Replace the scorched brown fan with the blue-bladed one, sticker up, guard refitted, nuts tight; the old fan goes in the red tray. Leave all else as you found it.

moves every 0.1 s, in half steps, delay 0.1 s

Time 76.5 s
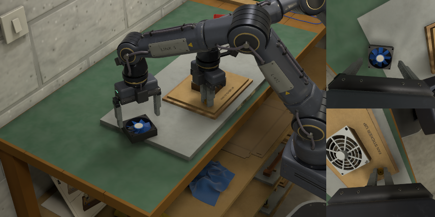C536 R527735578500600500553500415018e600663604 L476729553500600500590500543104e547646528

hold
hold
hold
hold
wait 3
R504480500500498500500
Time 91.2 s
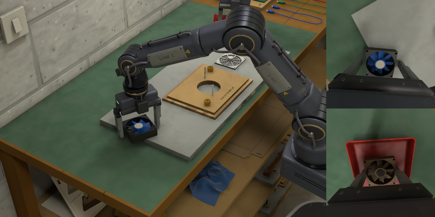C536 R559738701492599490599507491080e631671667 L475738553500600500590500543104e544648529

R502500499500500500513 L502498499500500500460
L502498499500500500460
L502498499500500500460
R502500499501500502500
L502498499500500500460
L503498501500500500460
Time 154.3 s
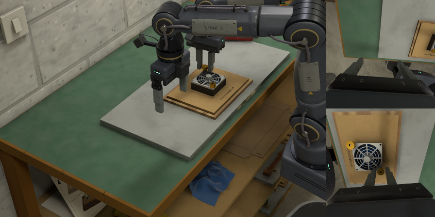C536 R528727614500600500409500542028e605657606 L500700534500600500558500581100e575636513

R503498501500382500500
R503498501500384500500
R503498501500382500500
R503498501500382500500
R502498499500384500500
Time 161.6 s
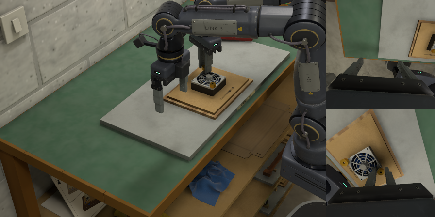C536 R528727614500600500442500581025e605658604 L500700534500600500558500581100e575636513

R503498501500382500500
R503498501500380500500
R503498501500380500500
R503498501500382500500
R503498501500384500500
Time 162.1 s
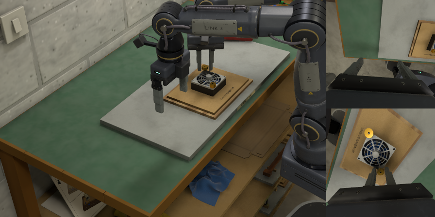C536 R528727614500600500400500491025e605658610 L500700534500600500558500581100e575636513

R503498501500382500500
R503498498500382500500
R503498498500382500500
R504500500500382500500
R503500501500384500500
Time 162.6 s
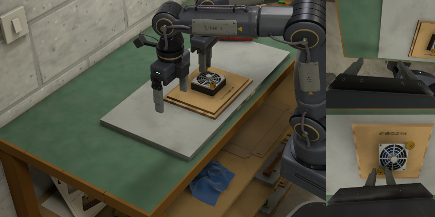C536 R528727614500600500458500409025e606658616 L500700534500600500558500581100e575636513

R503498501500384500500
R503498501500382500500
R503500501500380500500
R502500499500382500500
R502498499501382502500
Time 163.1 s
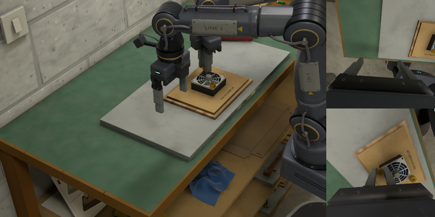C536 R528727614500600500557500418025e605660622 L500700534500600500558500581100e575636513

R503498501501382502500
R503498501500382500500
R503498501500384500500
R502498499500384500500
R504498500500382500500
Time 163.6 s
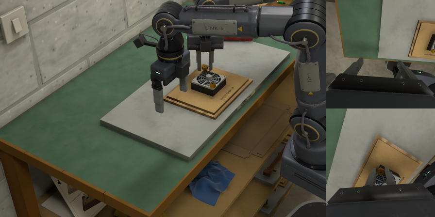C536 R527727614500600500600500508025e605663627 L500700534500600500558500581100e575636513

R504500500500380500500
R503500501501380502500
R502498499500410500500
R502498499500454500500
hold
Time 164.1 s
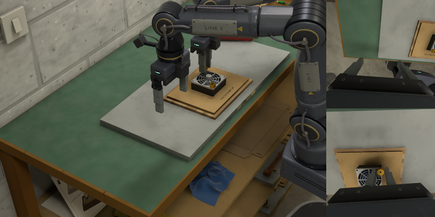C536 R528727614500600500548500588025e604665631 L500700534500600500558500581100e575636513

hold
hold
R503498501498500501475
hold
hold
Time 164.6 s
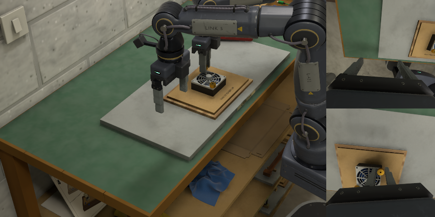C536 R527727614500600500542500591025e604665631 L500700534500600500558500581100e575636513

R503498498
hold
hold
R504498500500524500500
R504498500500570500500
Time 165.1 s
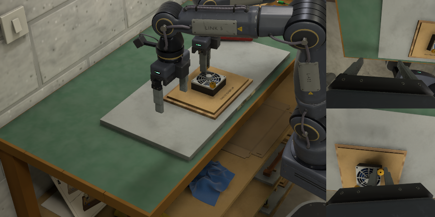C536 R527727614500600500543500590018e604665632 L500700534500600500558500581100e575636513

R504498500500604500500
R503498498500616500500
R503498498500618500500
R503498498500620500500
R503498498500618500500
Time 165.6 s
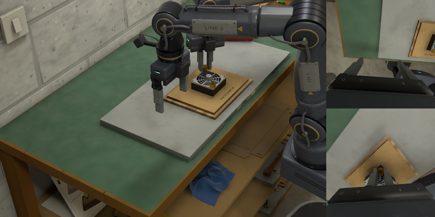C536 R528727614500600500598500520018e605663628 L500700534500600500558500581100e575636513

R503498498500618500500
R503498498500618500500
R503498498500618500500
R502498499500618500500
R503498501500620500500
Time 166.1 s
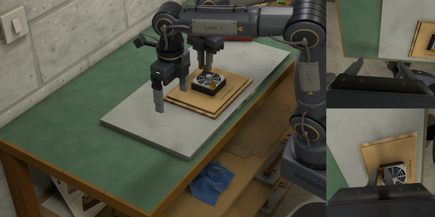C536 R528727614500600500566500425018e606660623 L500700534500600500558500581100e575636513

R503498501500618500500
R503498501500618500500
R503498501500620500500
R503498501500618500500
R503498501500616500500
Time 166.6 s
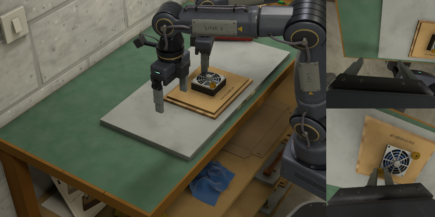C536 R528727614500600500468500405018e606659617 L500700534500600500558500581100e575636513

R503498501500618500500
R503498501500618500500
R503498501500620500500
R503498501500616500500
R503498501500618500500
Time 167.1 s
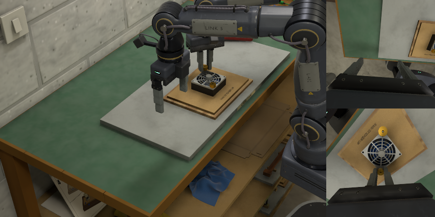C536 R528727614500600500402500481018e605658611 L500700534500600500558500581100e575636513

R503498501500616500500
R503498501500618500500
R503498501500618500500
R504498500502618499500
R504498500502594499500
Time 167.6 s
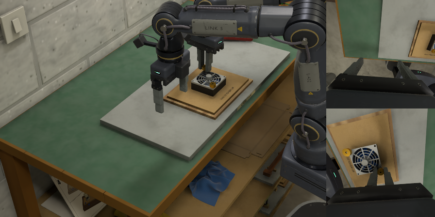C536 R527727614500600499433500575018e605658605 L500700534500600500558500581100e575636513

R504498500500550500500
hold
hold
R504498500500500500510
R503498501500500500507
hold
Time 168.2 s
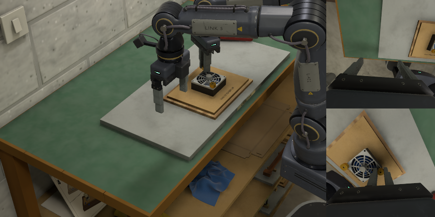C536 R528727614500600500461500592018e605658602 L500700534500600500558500581100e575636513

hold
hold
hold
R503498498500492500500
R503498498500452500500
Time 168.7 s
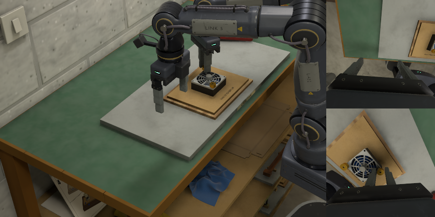C536 R528727614500600500461500592025e605658602 L500700534500600500558500581100e575636513

R503498501500410500500
R503498501501388502500
R503498501501384502500
R503498498500382500500
R503498501500382500500
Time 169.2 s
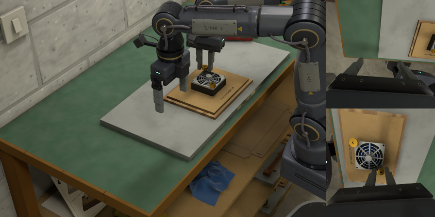C536 R528727614500600500406500533025e605657607 L500700534500600500558500581100e575636513

R503498501500382500500
R503498501500382500500
R502498499500382500500
R503500501500384500500
R503500501500382500500
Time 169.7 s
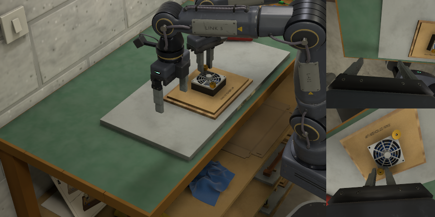C536 R528727614500600500424500435025e606658613 L500700534500600500558500581100e575636513

R503500501500380500500
R503498498500382500500
R504498500500384500500
R503498501500382500500
R503498501500384500500
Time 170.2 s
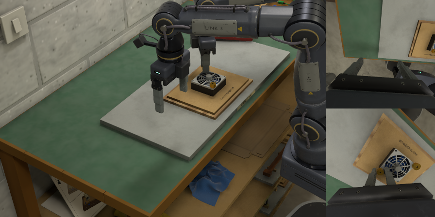C536 R528727614500600500519500402025e606659619 L500700534500600500558500581100e575636513

R502498499501382502500
R502498499501382502500
R503498501500382500500
R504500500500384500500
R504500500500382500500
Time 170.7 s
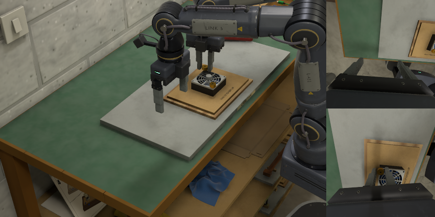C536 R528727614500600500594500467025e605661624 L500700534500600500558500581100e575636513

R503498501500382500500
R502498499500384500500
R502498499500382500500
R502500499500382500500
R503500501500390500500
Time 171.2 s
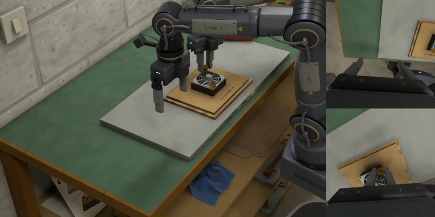C536 R528727614500600500575500566025e605664629 L500700534500600500558500581100e575636513

R503498501501432502500
R504498500499470503500
hold
R503498501
R502498499500502500475
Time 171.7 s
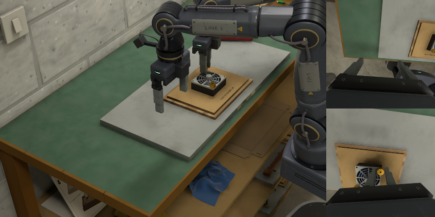C536 R528727614499600500542500591025e605665632 L500700534500600500558500581100e575636513

R502498499
R503498501
hold
R503498501500508500500
R503498501500546500500
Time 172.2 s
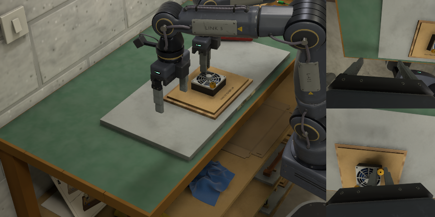C536 R528727614500600500543500590018e604665631 L500700534500600500558500581100e575636513

R503498501500588500500
R503498501500612500500
R503498501500618500500
R503498501500618500500
R503498501500618500500e499494487
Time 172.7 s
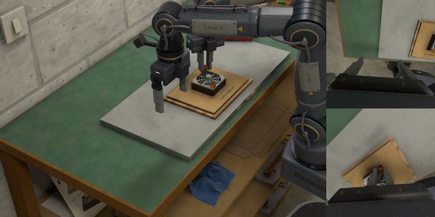C536 R528727614500600500596500529018e605663628 L500700534500600500558500581100e575636513

R503498501500618500500
R503498501500616500500
R503498501500618500500
R504498500500618500500
R504498500500616500500
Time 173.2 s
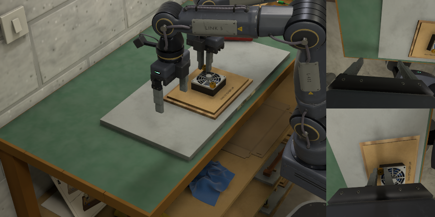C536 R527727614500600500574500433018e605661624 L500700534500600500558500581100e575636513

R504498500500620500500
R504498500500618500500
R504498500500620500500
R504498500500618500500
R504498500500616500500
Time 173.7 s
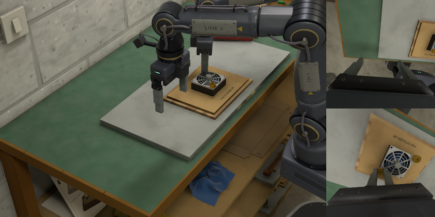C536 R527727614500600500477500403018e606659618 L500700534500600500558500581100e575636513

R504498500500616500500
R503498498498616501500
R503498498498618501500
R503498498500616500500
R503498498500618500500
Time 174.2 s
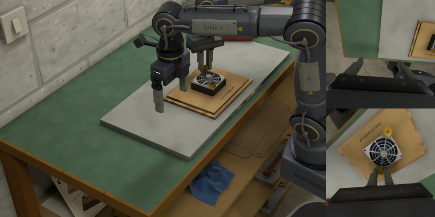C536 R528727614500600500405500469018e606658612 L500700534500600500558500581100e575636513

R503498498500620500500
R503498498500616500500
R503498498500616500500
R502498499500618500500
R502498499500612500500
